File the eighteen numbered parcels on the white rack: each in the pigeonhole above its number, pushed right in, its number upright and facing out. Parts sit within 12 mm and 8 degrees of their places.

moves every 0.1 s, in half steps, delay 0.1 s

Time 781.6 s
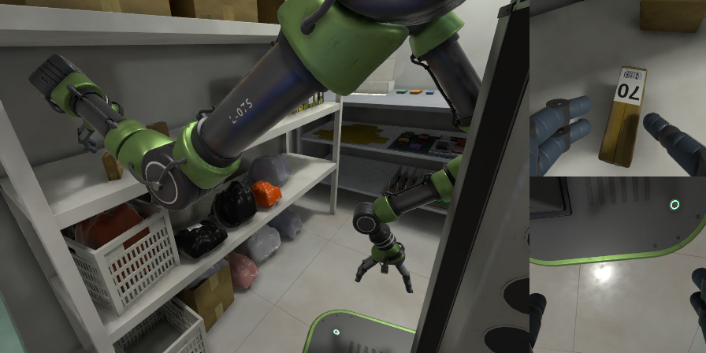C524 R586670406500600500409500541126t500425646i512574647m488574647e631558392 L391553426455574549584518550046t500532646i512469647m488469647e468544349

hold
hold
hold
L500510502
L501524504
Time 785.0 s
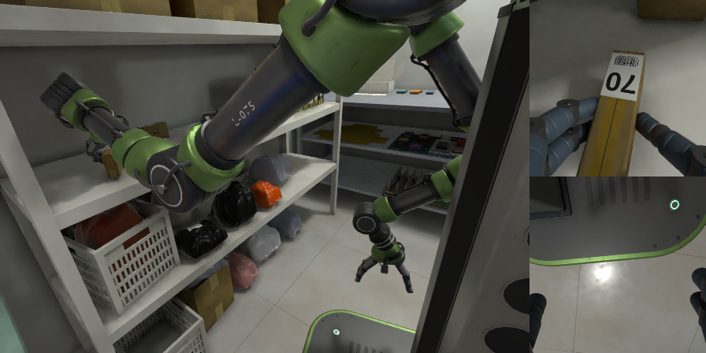C524 R586670406500600500409500541126t500425646i512574647m488574647e631558392 L391561429455574549585518550028t500523645i512477647m488478647e470545349

L544466542500518500500
L567472563500524500500
L589482583500530500500
L602488597500532500500
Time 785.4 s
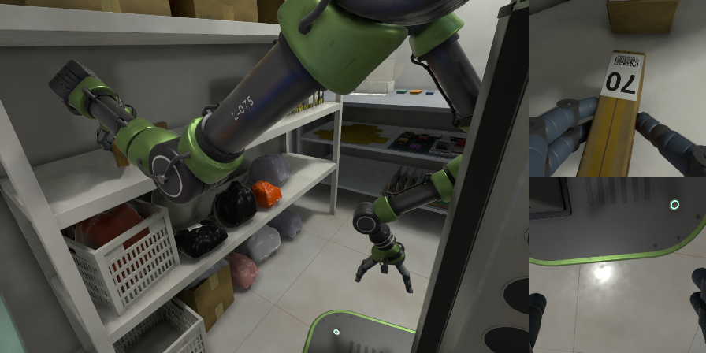C524 R586670406500600500409500541126t500425646i512574647m488574647e631558392 L398556437460574554590518541028t500523645i512477647m488478647e470543352

L610494603500534500500
L612496605500534500500
L614500602500534500500
L611502599502532500500
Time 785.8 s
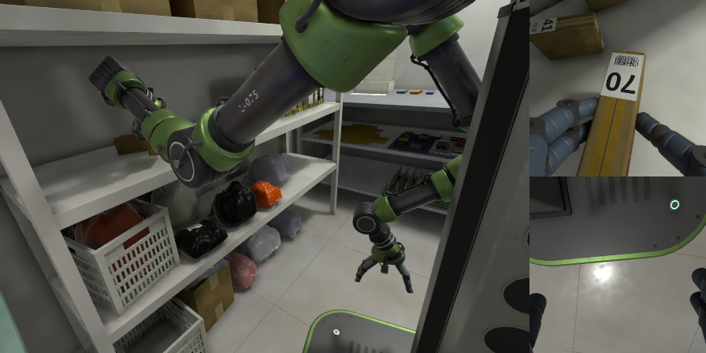C524 R586670406500600500409500541126t500425646i512574647m488574647e631558392 L417555454471575560596518523028t500523645i512477647m488478647e474541361

L601508589502530500500
L585514574502526500500
L562524552500520500500
L542528532500514500500
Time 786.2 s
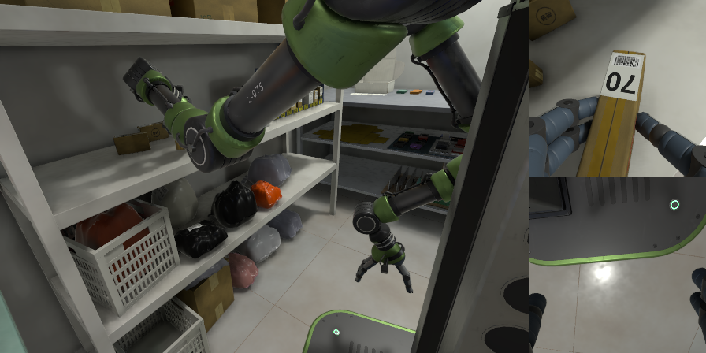C524 R586671406500600500409500541126t500425646i512574647m488574647e631558392 L433557469482574564598518506028t500523645i512477647m488478647e479538369

L522532516500508500500
L509532506
L504524499
hold
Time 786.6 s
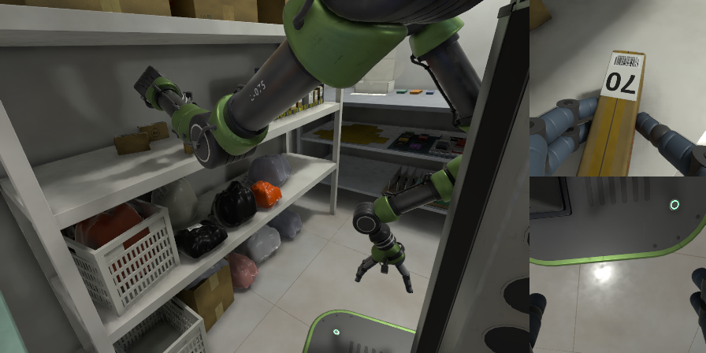C524 R586671406500600500409500541126t500425646i512574647m488574647e631558392 L437563473485575565598518501028t500523645i512477647m488478647e481537371

hold
hold
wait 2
L500496498
hold
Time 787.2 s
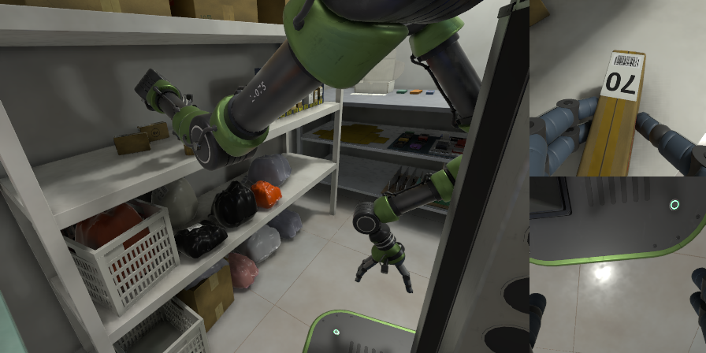C524 R586671406500600500409500541126t500425646i512574647m488574647e631558392 L437564473485574565598518501028t500523645i512477647m488477647e481538371

L499496496
hold
hold
hold
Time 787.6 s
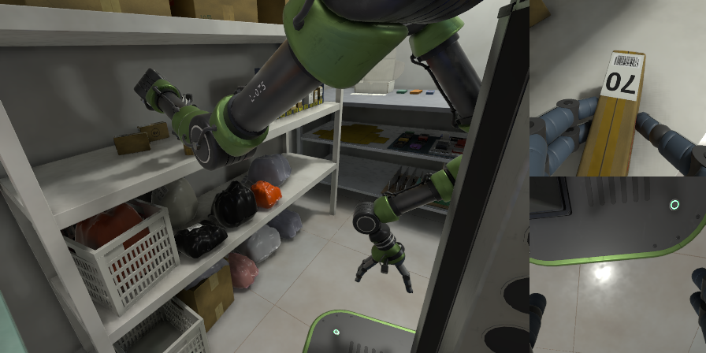C524 R586670406500600500409500541126t500425646i512574647m488574647e631558392 L437564472485574565598518501028t500523645i512477647m488478647e481538371

Lt500493498i500506498m500507498
Lt500498499i500502499m500502499
Lt500501500i500499500m500499500
Lt500502500i500498500m500498500
Lt500503500i500496500m500496500
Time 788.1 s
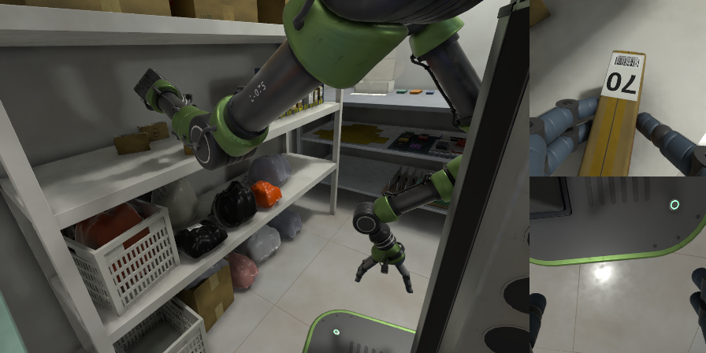C524 R586671406500600500409500541126t500425646i512574647m488574647e631558392 L437564472485574565598518501031t500524645i512476646m488477647e481538371

Lt500504500i500495500m500495500
Lt500506500i500494500m500494500
Li500496500
hold
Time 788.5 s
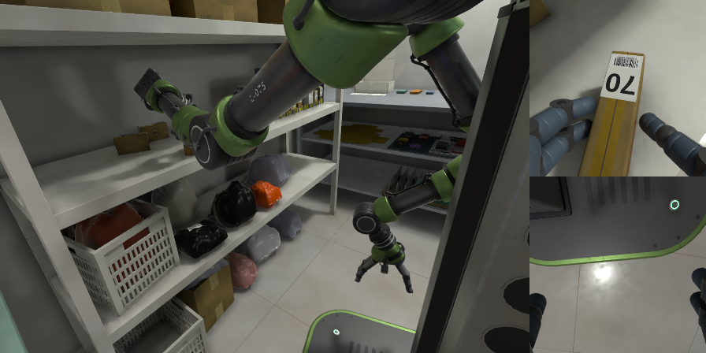C524 R586670406500600500409500541126t500425646i512574647m488574647e631558392 L437564472485574565598518501039t500528645i512472647m488472647e481538371

Lm500499500
L502496498
L501482496
L500464492
L499446486
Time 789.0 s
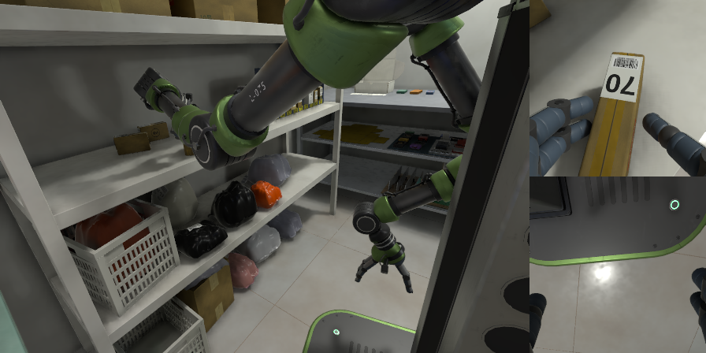C524 R586671406500600500409500541126t500425646i512574647m488574647e631558392 L437562472485574565598518501044t500531645i512470647m488470647e481538371

L498438480502498500500
L494440471505492497500
L491446457509482492500
L484450434514472489500
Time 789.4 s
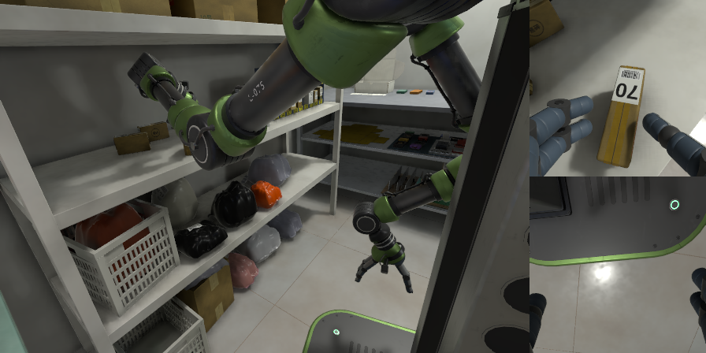C524 R586671406500600500409500541126t500425646i512574647m488574647e631558392 L436553469484573566598517504044t500531645i512470647m488470647e480537370

L478448408519462484500
L471448382525454482500
L466448362528448480500
L464454348528446480500
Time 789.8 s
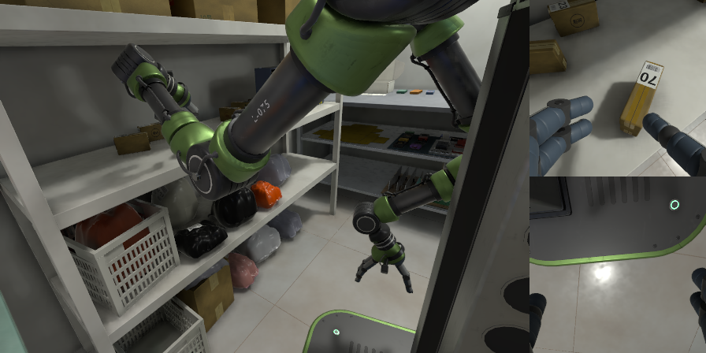C524 R586670406500600500409500541126t500425646i512574647m488574647e631558392 L432544454475568569596507528044t500531645i512470647m488470647e481547360

L463456344528446480500
L463462344526446480500
L465464344526446480500
L465466344526446480500
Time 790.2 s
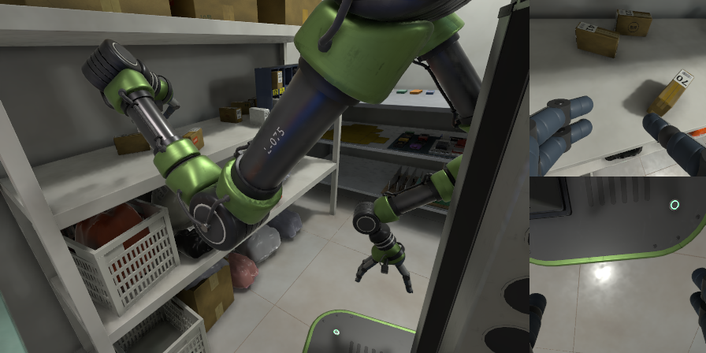C524 R586670406500600500409500541126t500425646i512574647m488574647e631558392 L425537428461560569582489556044t500531645i512470647m488470647e485560344

L467468344527448482500
L467470344527448482500
L467470344527448484500
L467470345527448484500
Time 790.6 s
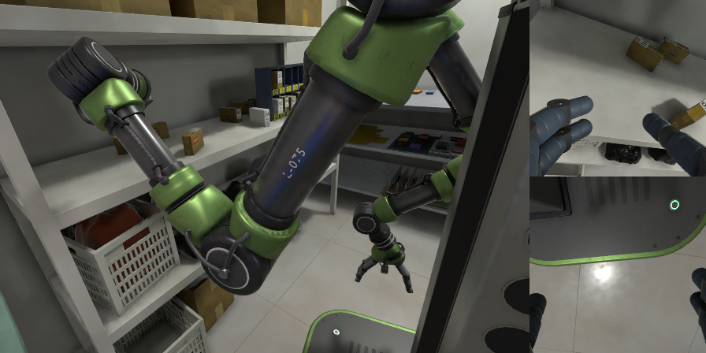C524 R586670406500600500409500541126t500425646i512574647m488574647e631558392 L419531401447555564560471575044t500531645i512470647m488470647e491568330

L467472345527446484500
L467472345527446484500
L467474345527446484500
L468474351525450484500
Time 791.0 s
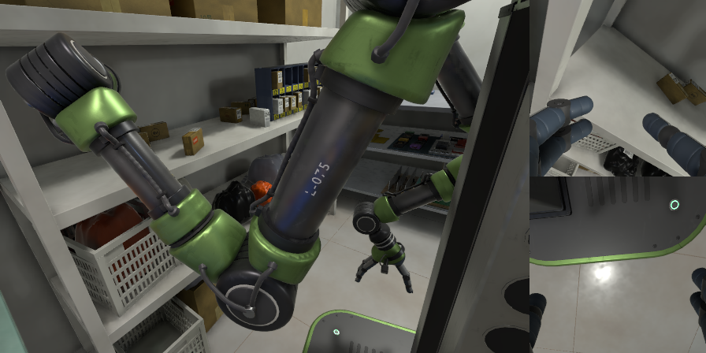C524 R586670406500600500409500541126t500425646i512574647m488574647e631558392 L413527378435552556535455582044t500531645i512470647m488470647e497572319

L470476361523452485500
L475478381520458488500
L481484402518464490500
L487488429513474495500
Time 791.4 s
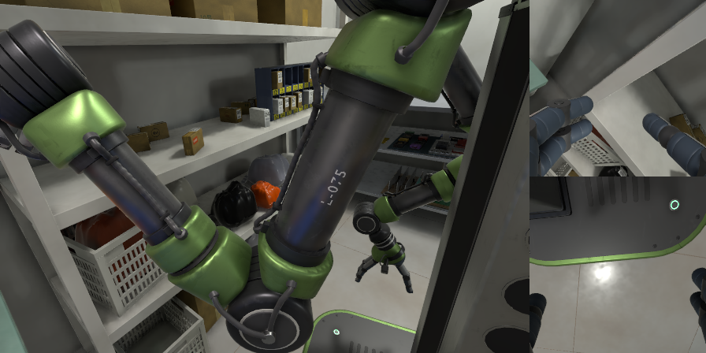C524 R586670406500600500409500541126t500425646i512574647m488574647e631558392 L407523352425551542505440580044t500531645i512470647m488470647e500573312

L492492453509482496500
L497494474
hold
hold
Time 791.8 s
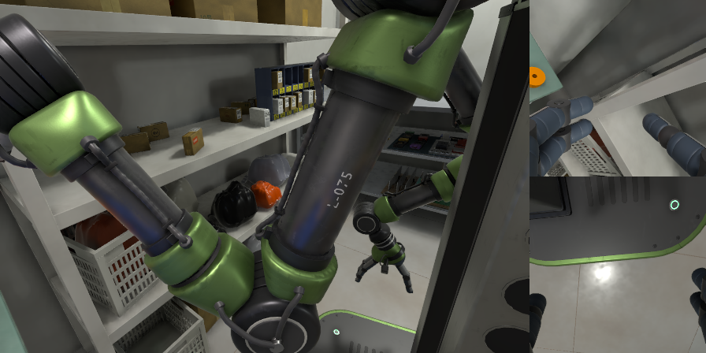C524 R586670406500600500409500541126t500425646i512574647m488574647e631558392 L406522344422551537495436577044t500531645i512470647m488470647e501574310

hold
hold
hold
hold
L500500502
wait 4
L502500500 B501496499
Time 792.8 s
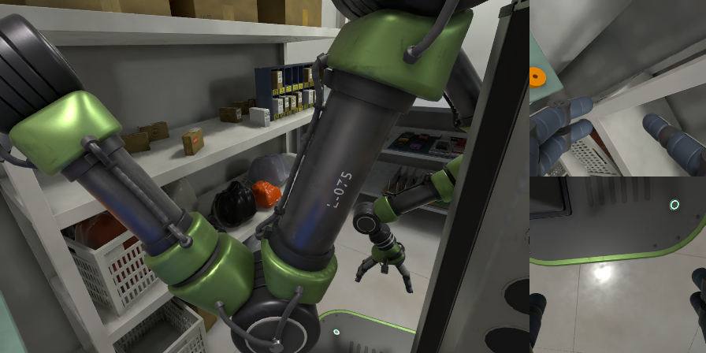C524 R586670406500600500409500541126t500425646i512574647m488574647e631558392 L406522344422551537495436577044t500531645i512470647m488470647e501574310

B503491496
B506484493
B509478490
B511471487
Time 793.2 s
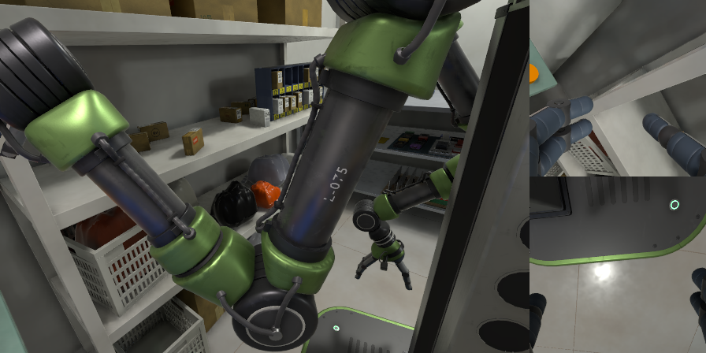C524 R587670409500600500409500542126t500425646i512574647m488574647e632558395 L406522348423551538496436577044t500531645i512470647m488470647e501574314

B513465484
B515460482
B517454479
B518449477
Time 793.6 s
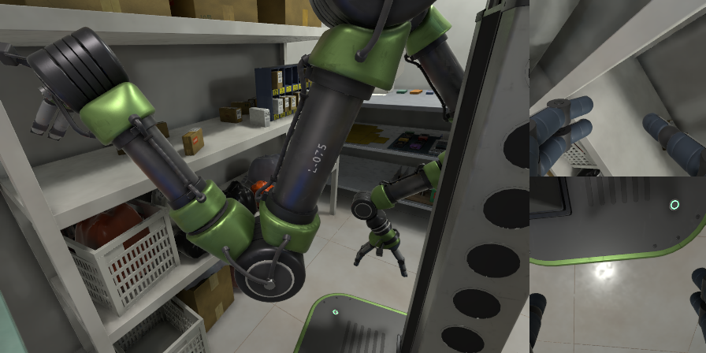C524 R590670423500600500411500545126t500425646i512574647m488574647e634558407 L407522370424551541499436577044t500531645i512470647m488470647e500574332

B519444475
B521440473
B523437471
B524434470
